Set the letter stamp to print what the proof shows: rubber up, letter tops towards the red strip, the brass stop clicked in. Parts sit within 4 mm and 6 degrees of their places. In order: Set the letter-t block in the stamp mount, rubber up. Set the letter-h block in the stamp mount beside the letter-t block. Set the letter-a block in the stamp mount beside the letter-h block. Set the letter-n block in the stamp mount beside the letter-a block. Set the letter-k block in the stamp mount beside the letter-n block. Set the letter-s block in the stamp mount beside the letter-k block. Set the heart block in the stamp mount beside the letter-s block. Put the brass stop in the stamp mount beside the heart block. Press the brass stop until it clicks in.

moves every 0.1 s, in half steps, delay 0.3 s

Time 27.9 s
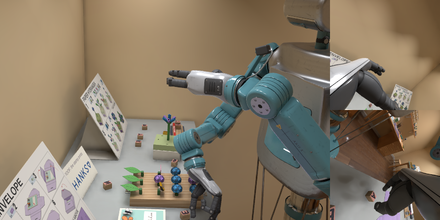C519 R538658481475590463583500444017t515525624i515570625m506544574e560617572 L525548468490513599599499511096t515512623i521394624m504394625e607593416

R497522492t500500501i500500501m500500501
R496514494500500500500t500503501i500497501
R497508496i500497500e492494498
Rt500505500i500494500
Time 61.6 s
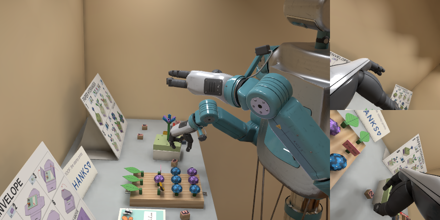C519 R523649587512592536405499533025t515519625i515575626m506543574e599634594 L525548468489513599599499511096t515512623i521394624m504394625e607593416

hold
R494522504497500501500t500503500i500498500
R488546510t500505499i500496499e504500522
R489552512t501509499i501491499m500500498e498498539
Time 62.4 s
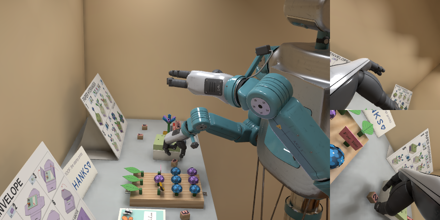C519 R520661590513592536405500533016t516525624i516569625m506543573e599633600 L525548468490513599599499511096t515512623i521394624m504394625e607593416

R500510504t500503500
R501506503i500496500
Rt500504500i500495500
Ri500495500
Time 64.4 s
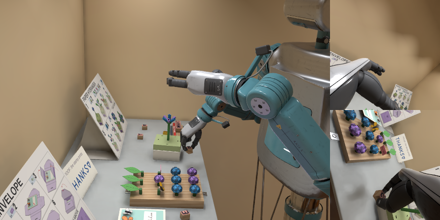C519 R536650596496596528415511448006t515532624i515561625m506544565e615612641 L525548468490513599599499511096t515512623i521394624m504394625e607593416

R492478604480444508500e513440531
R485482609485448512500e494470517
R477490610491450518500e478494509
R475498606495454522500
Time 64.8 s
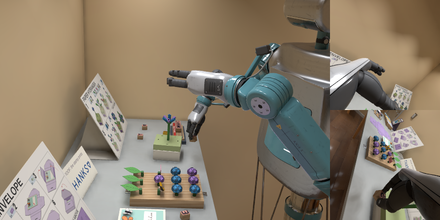C519 R538645614487599509450501414006t515532624i515561625m506544563e622592655 L525548468490513599599499511096t515512623i521394624m504394625e607593416

R470508602505460530500
R469524596511466535500
R476540582515476532500
R486554562516486526500
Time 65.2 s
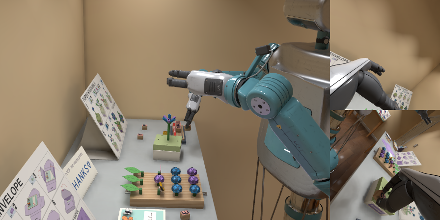C519 R533643637472596495483490402006t515532624i515561625m506545563e616593656 L525548468489513599599499511096t515512623i521394624m504394625e607593416

R492552541511492517500
R499542524507498508500
R501524512e496502498
hold
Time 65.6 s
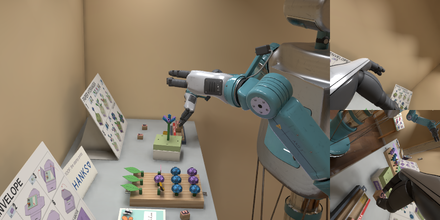C519 R527651653452587498501498400006t515532624i515561625m506545563e611597654 L525548468489513599599499511096t515512623i521394624m504394625e607593416

hold
hold
R500502500
R500506500502498501500
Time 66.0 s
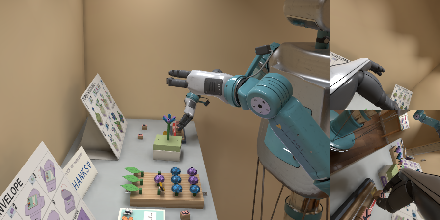C519 R527655656450586499501499400006t515532624i515561625m506545563e611598654 L525548468489513599599499511096t515512623i521394624m504394625e607593416

R500510500
R502510501
R502510501
R502506501
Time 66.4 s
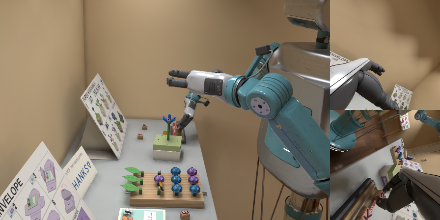C519 R527656656450586499502500400006t515532624i515561625m506545563e610598654 L525548468490513599599499511096t515512623i521394624m504394625e607593416

R502504501499500497500
R502504501499500493500
R497504501499500488500
R495506502501500485500
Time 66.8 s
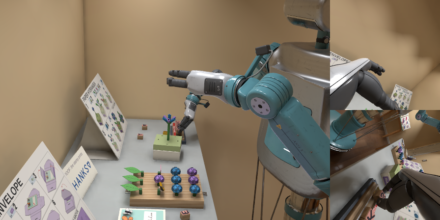C519 R528658656450587499502500400006t515532624i515561625m506545563e610599653 L525548468490513599599499511096t515512623i521394624m504394625e607593416

R492506503502500483500
R494504504500500487500
R498502504
R501502503
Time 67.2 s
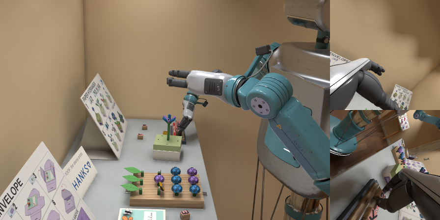C519 R527659656459591500502500400006t515532624i515561625m506545563e605596655 L525548468490513599599499511096t515512623i521394624m504394625e607593416

Rt501512497i502488496
R500502500t501505499i501495499
Rt500499500i500501500
Ri500501500
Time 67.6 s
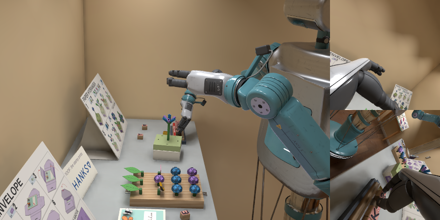C519 R527660657462592499502500400006t515532624i515561625m506545563e603596655 L525548468490513599599499511096t515512623i521394624m504394625e607593416

Rt500499500i500502500
Rt500498500i500502500
Rt500497500i500503500
hold
Ri500502500m500499505
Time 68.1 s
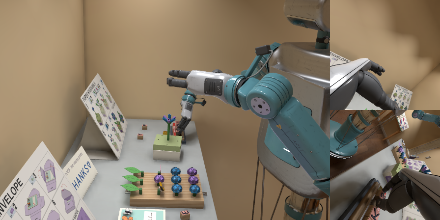C519 R527660657462592499502500400010t515529624i516564626m506545563e603596655 L525548468489513599599499511096t515512623i521394624m504394625e607593416

Rm500499506
Rm500499508
Rm500500504
Rm500501503
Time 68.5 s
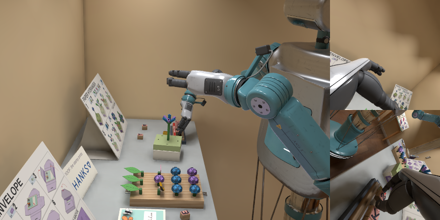C519 R527660657462592499502500400013t515527624i516567626m506544567e603596655 L525548468490513599599499511096t515512623i521394624m504394625e607593416

Rm500500502
Rm500500502
Rt500499500i500501500m500500502
R500496500m500500502
R500488500t500498500i499501500
R500472500t500496500i499504500
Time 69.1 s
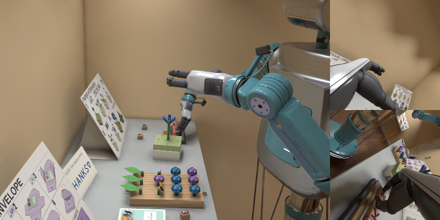C519 R527660657462592499502500400014t515527624i516567626m506544573e603596655 L525548468490513599599499511096t515512623i521394624m504394625e607593416

R499456502t500498500i500501500
R494464504500514500500t500494500i500506500
R486482506501532503500
R473492513501546503500e523504498
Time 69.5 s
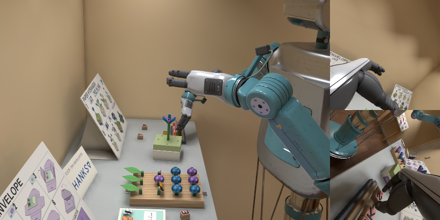C519 R527654657462592500502500400018t515524624i515570626m506543574e605594656 L525548468490513599599499511096t515512623i521394624m504394625e607593416

R458490521501554503500e512502499
R446488526500558504500e501502498
R442486529502558505500e493498501
R439488532503558504500e484494505
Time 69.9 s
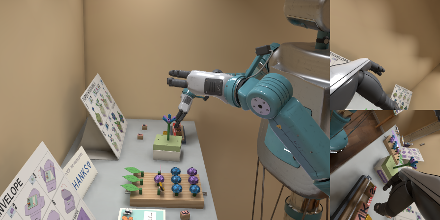C519 R521651660463592512471501404025t515519624i515575626m506543574e608594656 L525548468490513599599499511096t515512623i521394624m504394625e607593416

R436488532503558504500e476488508
R435488534503558504500
R435490534503558504500
R437494535504558502500
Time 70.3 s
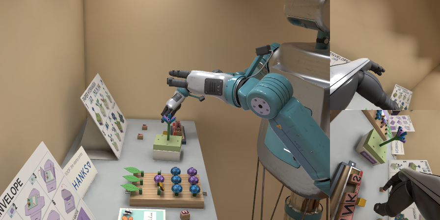C519 R508648667469591528433501426025t515519624i515575626m506543574e605593657 L525548468490513599599499511096t515512623i521394624m504394625e607593416

R439498536505556503500
R445506537505552503500
R455516535504546502500
R469522529504534502500
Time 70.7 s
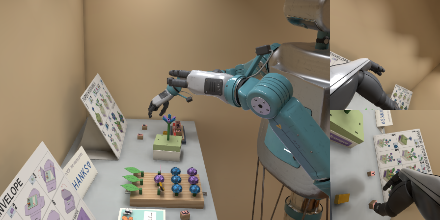C519 R495647675483590541408501460025t515519624i515575626m506543574e594590658 L525548468489513599599499511096t515512623i521394624m504394625e607593416

R484528523503522499500
R494522515503510499500
hold
hold
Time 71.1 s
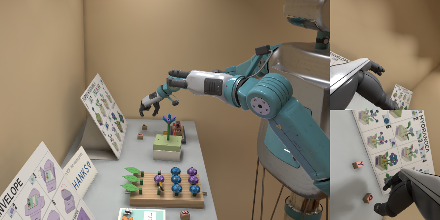C519 R489651682494589545401500485025t515519624i515575626m506543574e585594653 L525548468489513599599499511096t515512623i521394624m504394625e607593416

hold
R491522504
R484544510500502500500t500501500i500498500
R483550511t501505499i501494499m500500499
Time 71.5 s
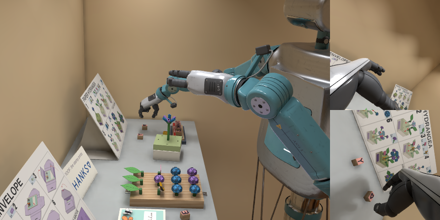C519 R488652683494589546401500487025t515519624i515575626m506543574e584594653 L525548468489513599599499511096t515512623i521394624m504394625e607593416

R487544511t500502500i500498500m499500500
R492534512t500505500i500495499
R495526509t500500501i500498500m500500501
R498518508t500503500i500496500
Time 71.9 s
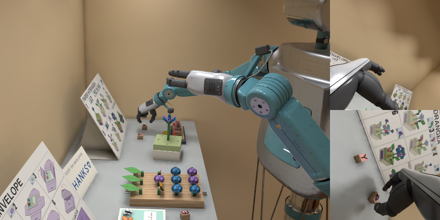C519 R485662685495589546401501488020t515522624i516571625m506543574e577598648 L525548468489513599599499511096t515512623i521394624m504394625e607593416

R499512506t500504500i500497500
Ri500496500
Rt500504500i500496500
Rt500504500i500496500
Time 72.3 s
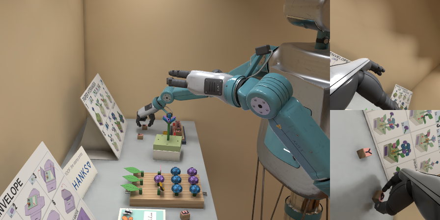C519 R485666687495589546401500487016t515525624i516568625m506543574e574600645 L525548468489513599599499511096t515512623i521394624m504394625e607593416

Rt500499500i499500500
Rt500505499i500495499m500500499
Rt501511497i502489497m500500497
R502498501t501515496i502485496
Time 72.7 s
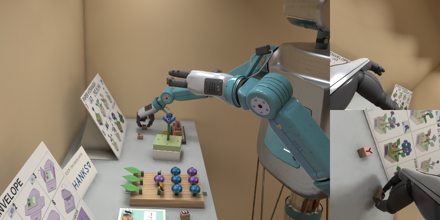C519 R485666687494589546401500487012t515527625i515566626m506543574e574600645 L525548468489513599599499511096t515512623i521394624m504394625e607593416

R504482497499500502500m500500497
R506464492t501515496i502485495m500500497
R522452480501502503500m500500497
R537448463500504504500m500500497e573490533
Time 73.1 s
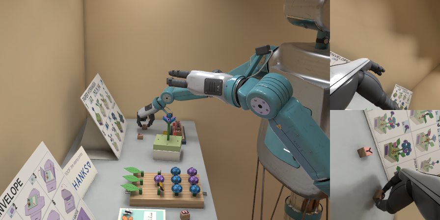C519 R485665686494589546401500487010t515528624i515564625m506543571e575599646 L525548468490513599599499511096t515512623i521394624m504394625e607593416

R555454445500504504500t501516496m500500497e584502525
R564462436499506506500e588514512
R568472434499506506500i502486496m500500497e587524497
R570476433499506506500e582530486
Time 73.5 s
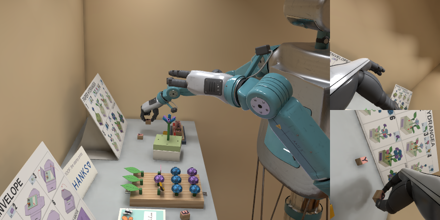C519 R492655679492588546401497489010t515528624i516564625m507544568e590598652 L525548468490513599599499511096t515512623i521394624m504394625e607593416

R573482432500506504500
R573486432500506504500i502485495m500501498
R573490432499506506500
R572498434497506505500
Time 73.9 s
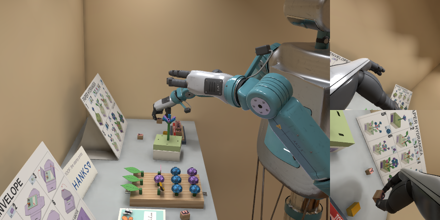C519 R507649664490588546401492493010t515529624i515564625m507544565e608603650 L525548468490513599599499511096t515512623i521394624m504394625e607593416

R564516445498504504500
R551532461500504504500
R531538482
R514534498
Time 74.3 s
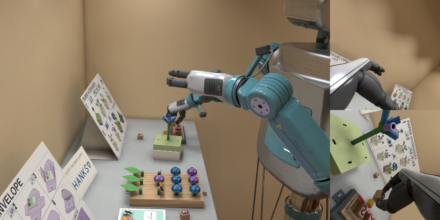C519 R522649651488588546401487497010t515529624i515564625m507545563e624609642 L525548468490513599599499511096t515512623i521394624m504394625e607593416

R504522505
hold
hold
hold
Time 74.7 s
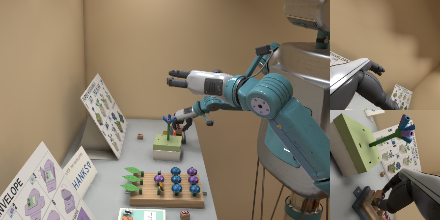C519 R527655649487588546401486499010t515529624i515564625m507545563e629612637 L525548468490513599599499511096t515512623i521394624m504394625e607593416

R500502500
R500506500
R499508502498502499500
R499504506
R500500509
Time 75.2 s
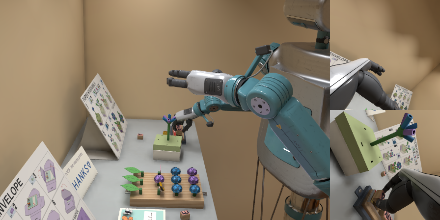C519 R527656649487588546401486498010t515529624i515564625m507545563e629612637 L525548468489513599599499511096t515512623i521394624m504394625e607593416

R501500512
R501500512
R501500512
R500502509
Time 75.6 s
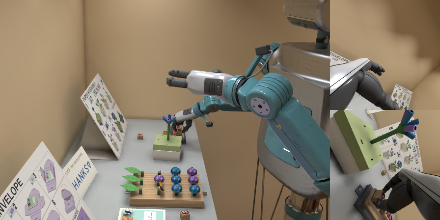C519 R527656651488588546401486499010t515529624i515564625m507545563e629612638 L525548468490513599599499511096t515512623i521394624m504394625e607593416

R501506507
R503508504
R504506505501500498500
R502506505501500494500
